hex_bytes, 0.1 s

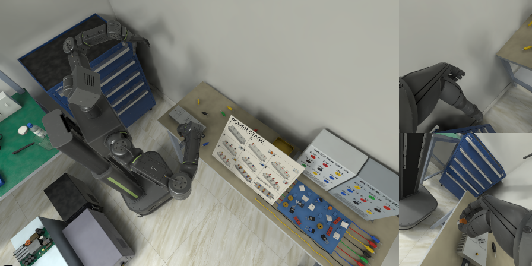R -163 1108 576, 0 100 0, -71 0 70, 8, tips 13 31 103, 20 51 105, 6 51 105, -8 36 47, -18 35 43. L -406 899 1053, 0 100 0, -82 0 -58, 81, tips 13 10 103, 18 -89 104, 3 -90 105, -11 -90 102, -24 -88 86. Base. Camera 1211, -6 88 47, 100 7 0

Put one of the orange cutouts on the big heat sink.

800800800800800800FFF8008008008008008008008008008008008008008008008008008008008008000008008008008008008008008008008008008008008008007F78977F7
